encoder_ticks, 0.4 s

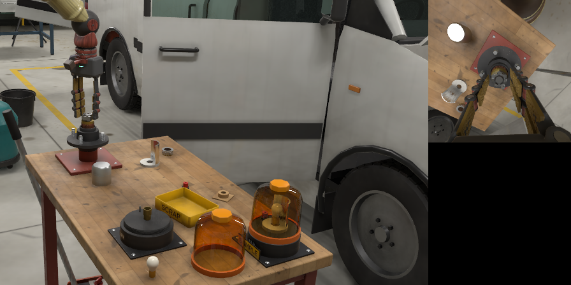R joints -28 4 32 96 0 47 -23, 489 246 174, 1 0 -100, -78 63 -1, 45. Torso joints 250. Camera 378 -1473 723, 28 89 -35, 96 -27 7
1727,2090,2418,3139,2046,2587,1791,45,250

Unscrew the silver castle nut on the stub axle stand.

1727,2092,2416,3137,2044,2589,2389,45,250
